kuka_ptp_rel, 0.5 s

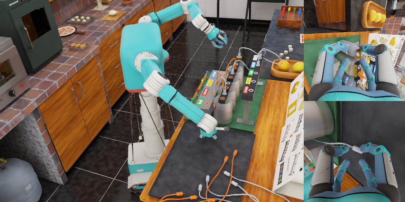R joints 84 105 -126 79 -19 69 -76, 317 -583 50, 15 59 -79, -83 -36 -43, 36, tips 0 -25 123, 25 0 123, 0 24 123, -25 0 123. L joints 102 37 -75 105 -119 80 119, 521 10 237, 69 -15 -71, 68 47 56, 36, tips 0 25 123, 25 0 123, 0 -25 123, -25 0 123. Torso joints 451. Base. Camera 98 -1744 1138, -4 81 -59, 99 -4 -11

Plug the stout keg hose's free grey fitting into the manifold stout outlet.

R: PTP_REL {A1 -1.01, A2 -0.70, A3 -0.13, A4 2.83, A5 0.21, A6 -4.15, A7 0.38}
R: GRIP(36.2)
L: GRIP(36.2)
